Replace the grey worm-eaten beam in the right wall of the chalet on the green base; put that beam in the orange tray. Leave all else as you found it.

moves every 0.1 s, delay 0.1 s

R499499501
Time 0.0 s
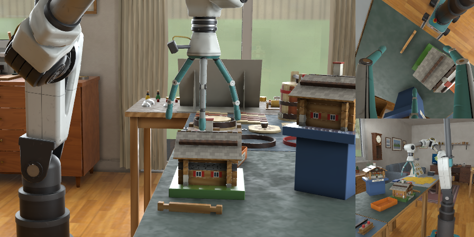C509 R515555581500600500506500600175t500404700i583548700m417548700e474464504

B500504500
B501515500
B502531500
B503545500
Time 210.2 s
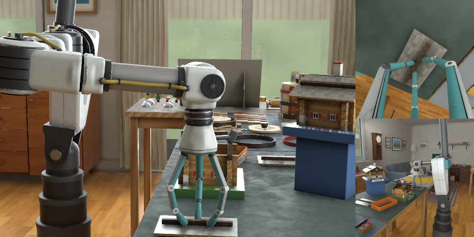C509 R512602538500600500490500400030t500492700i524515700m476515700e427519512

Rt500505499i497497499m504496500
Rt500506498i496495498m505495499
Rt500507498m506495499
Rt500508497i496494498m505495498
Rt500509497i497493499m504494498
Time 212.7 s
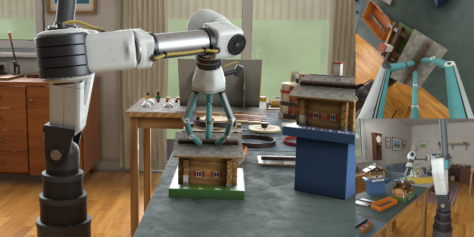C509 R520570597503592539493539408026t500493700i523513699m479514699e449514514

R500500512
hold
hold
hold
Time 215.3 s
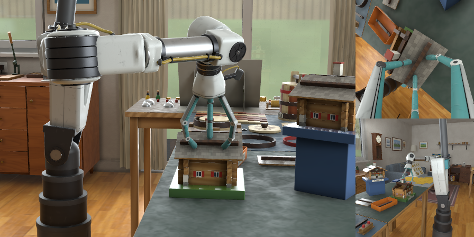C509 R521573605504590543491543410058t500483698i539523699m462523699e452515515

Rt500502501i495497500
Ri495497500m504497500
hold
hold
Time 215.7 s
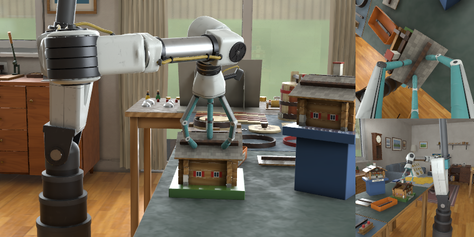C509 R521573605504590543491543410053t500484699i536521699m464521699e452515515

hold
R499491498
R500482495
R502470494499500500500
R505463496498500500500
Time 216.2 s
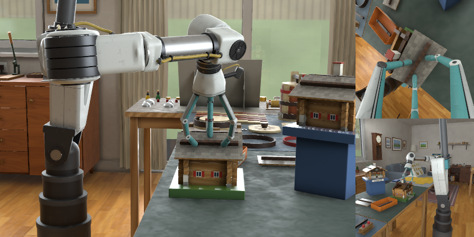C509 R521571604504590543491543410052t500484699i535520699m465520699e451514515

R513462504497500500500
R520465514497500501500e532484511
R529470528496500501500e546478518
R535477540495500501500
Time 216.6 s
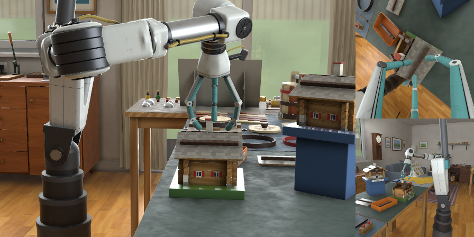C509 R524559604504591540491541409052t500484699i535520699m465520699e457511517

R540484550494500500500
R543491556493500500500
R544496560493500500500
R544500561492500500500
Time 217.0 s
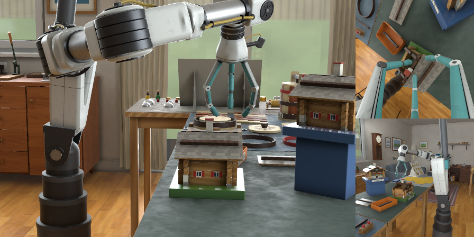C509 R537554617503594535491535407052t500484699i535520699m465520699e477503527

R543503562492500500500e560483558
R542505562492500500500e555484562
R542506562492500500500
R542508562492500500500
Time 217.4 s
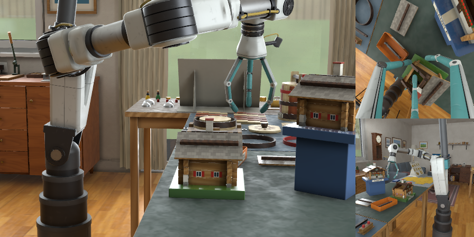C509 R553555639501597525491525404052t500484699i535520699m465520699e502496552

R542512561491501500500
R541515560491501500500
R539519558492500499500
R537522556492500499500
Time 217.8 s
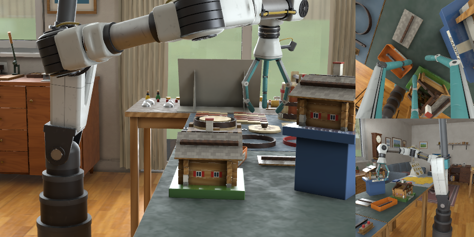C509 R565559655500599517490517402052t500484699i535520699m465520699e513495571

R535528552493500499500
R532534548493500499500
R529540543494500499500
R524544537494500499500
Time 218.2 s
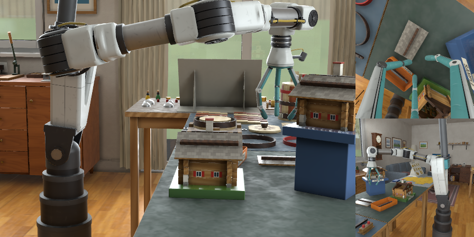C509 R577568672500600508490508401052t500484699i535520699m465520699e520498597

R519549529495500499500
R514551523496500499500
R510550515497500499500
R506545510497500500500
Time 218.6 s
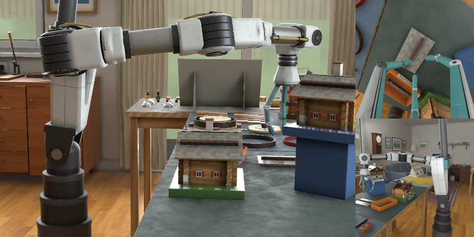C509 R584583682500600502490502400052t500484699i535520699m465520699e522507615

R503535506
R500525504
R499514502
hold
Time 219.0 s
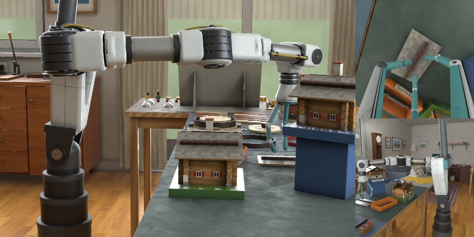C509 R586596685499600500490500400052t500484699i535520699m465520699e522515622

hold
hold
hold
R498504501500500499500
R498508501
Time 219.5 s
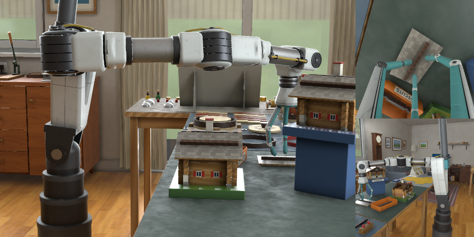C509 R586598685500600500490500400052t500484699i535520699m465520699e522516622

R498510501
R499509501
hold
hold
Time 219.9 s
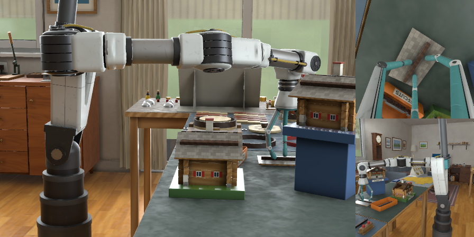C509 R586601685500600500490500400052t500484699i535520699m465520699e522517622

hold
hold
Rt500509500i488493500m512493500
hold
hold
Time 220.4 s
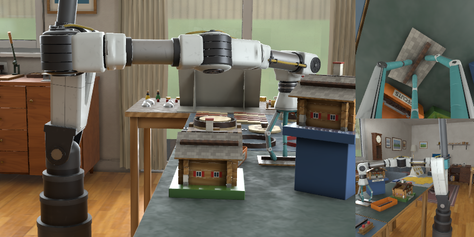C509 R586602685500600500490500400046t500486699i532519700m467519700e522518622

Rt500502500
Rt500504500i497497500m503497500
Rt500506500i496497500m504496500
Rt500507500i496496500m505495500
Rt500508499i496495499
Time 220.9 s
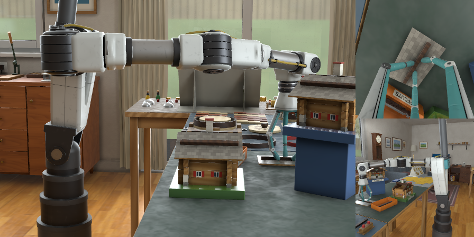C509 R586601685500600500490500400028t500492700i523514700m477514700e522518622

Rt500508497i497494498m504494498
Rt500508495i498494497m503494497
hold
hold
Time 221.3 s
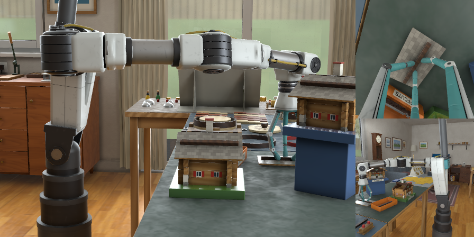C509 R586602685500600500490500400027t500493700i523514699m478514699e522518622

hold
hold
R498492500
R496485499
R490474495498500500500
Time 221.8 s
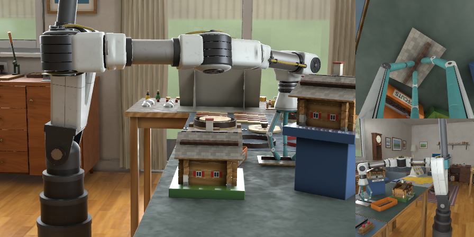C509 R586601685500600500490500400027t500493699i523514699m478514699e522518622

R481466489496500500500
R469462481494500500500e500466471
R458463474492500501500
R450468468490500502500
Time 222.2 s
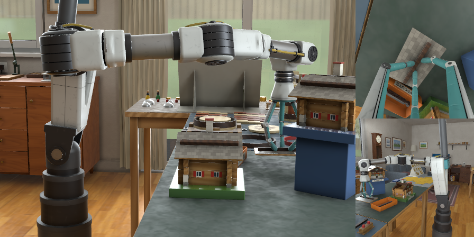C509 R581592682501600496491497401027t500493699i523514699m478514699e523510616

R446473465488500502500
R445476464487500502500
R444478464486500502500
R444479464486500502500
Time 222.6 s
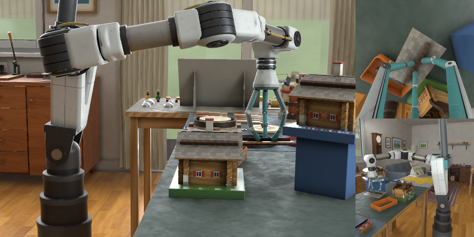C509 R565583670500599485491485402027t500493699i523514699m478514699e521498604

R444479464486500503500
R444480464486500503500
R444480464487500503500e490476481
R445480465488500502500
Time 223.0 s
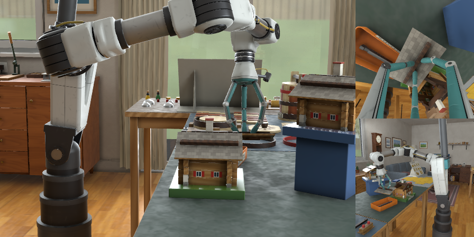C509 R547576656498595470491470405027t500493699i523514699m478514699e518490596

R447481466490500502500
R453484469492500502500
R462489473494500501500
R473495480496500501500
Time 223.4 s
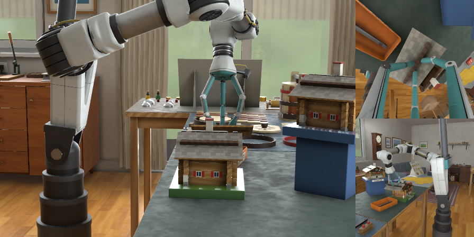C509 R530570644497591460492460409027t500493699i523514699m478514699e515483589

R482500487
hold
R496501498
R498500500
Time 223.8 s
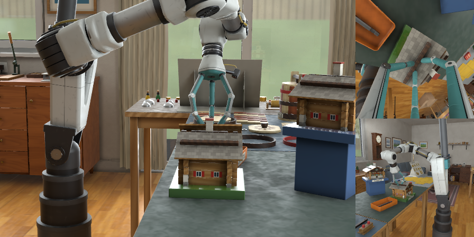C509 R524570638497590457492457410027t500493699i523514699m478514699e513482584

hold
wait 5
R499500501
R500501500501501500500
R500503499
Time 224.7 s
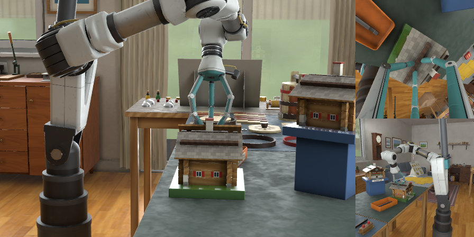C509 R523570638497590457492456410027t500493699i523514699m478514699e513482584

R499503498
R499504498
R499504499
R499504499
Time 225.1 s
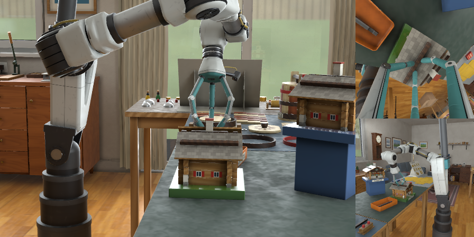C509 R523571637496590457492457410027t500493699i523514699m478514699e513483583

R499504498
R499503499
R499502499
hold
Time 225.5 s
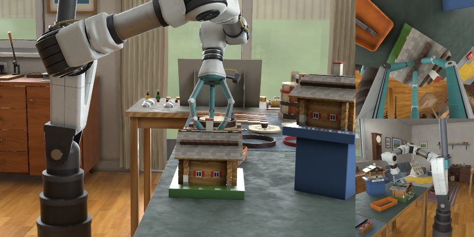C509 R523573636496590458492457410027t500493699i523514699m478514699e513484582

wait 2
R499499501
Rt500491500i513507500m487507500
Rt500487500i517510500m483510500
Rt500487500i517510500m483510500
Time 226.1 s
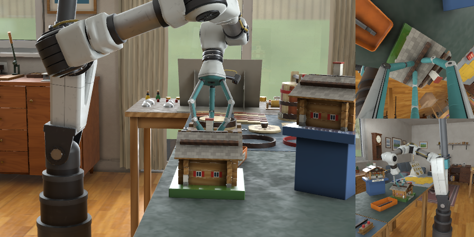C509 R523573636496590458492457410030t500492699i525515698m476515699e513484582

Rt500495500i507504500m493504500
Rt500503500i498499500m501499500
Ri495497501m504497501
Rm504497501
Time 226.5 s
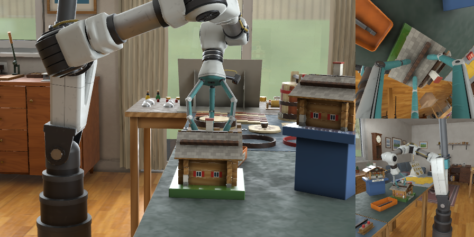C509 R523573636496590457492457410058t500482699i538522699m462523699e513484582

Rt500501500
Ri499499500
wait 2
R499493504501500500500
R498484506503500500500
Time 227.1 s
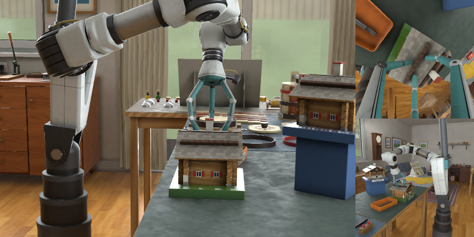C509 R523573636496590457492457410052t500484699i535520699m465520700e513484582

R495470509510500499500
R491458509517500498500
R487450508524500497500e472489447
R486448506528500497500e467494440
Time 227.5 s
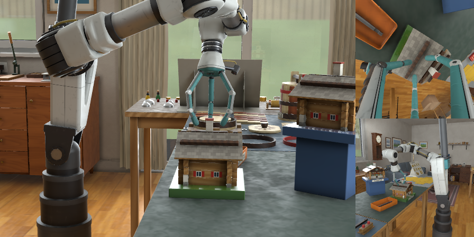C509 R522564639497595469491468406052t500484699i535520699m465520700e508480573

R487453506526500497500e469498447
R489460507520500498500
R492470507513500499500
R495479507507500500500
